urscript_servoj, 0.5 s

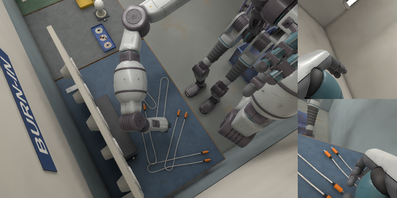R joints 99 12 -94 66 119 -80 -97, 690 109 860, -1 2 -100, -81 59 2, 6, tips 24 39 133, 27 78 136, 9 54 93. L joints 93 15 5 128 18 -87 6, 641 270 1645, 96 -6 -27, -27 2 -96, 119, tips 21 14 152, 30 -130 154, 6 -130 154. Torso joints 480. Base. Camera 912 285 2021, -23 -27 -94, -79 62 2
servoj([1.7354, 0.2180, -1.6367, 1.1523, 2.0835, -1.3959, -1.6872]) # right
rq_move(241) # right
set_thumb([0.024, 0.039, 0.133]) # right
set_index([0.027, 0.078, 0.136]) # right
set_middle([0.009, 0.054, 0.093]) # right
servoj([1.6287, 0.2640, 0.0875, 2.2388, 0.3166, -1.5145, 0.1096]) # left
rq_move(0) # left
set_thumb([0.021, 0.014, 0.152]) # left
set_index([0.030, -0.130, 0.154]) # left
set_middle([0.006, -0.130, 0.154]) # left
set_torso([0.480])
set_base([0.000, 0.000, 0.0000])

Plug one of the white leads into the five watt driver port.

servoj([1.7291, 0.1663, -1.6510, 1.0789, 2.0679, -1.4597, -1.7877]) # right
servoj([1.6282, 0.2639, 0.0887, 2.2388, 0.3183, -1.5134, 0.1092]) # left
set_thumb([0.021, 0.013, 0.152]) # left
set_base([0.000, 0.000, -0.0002])
